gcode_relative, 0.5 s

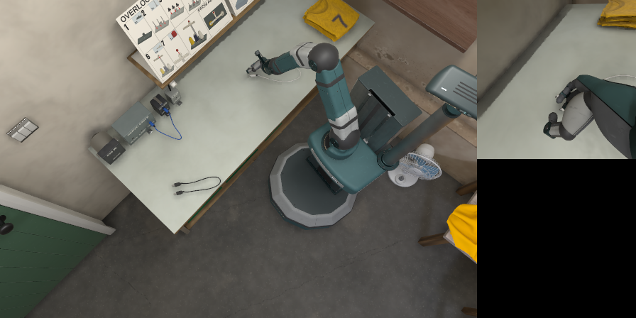R 111 -560 90, 62 -46 -64, -79 -38 -49, 14, tips 17 26 106, 18 68 108, 6 44 74. Base. Camera 673 192 1583, -16 -26 -95, -82 58 -2

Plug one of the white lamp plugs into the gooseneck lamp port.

G91 G1 X-55.3 Y25.3 Z-42.8 A-4.9 B24.8 C19.4 S14.6
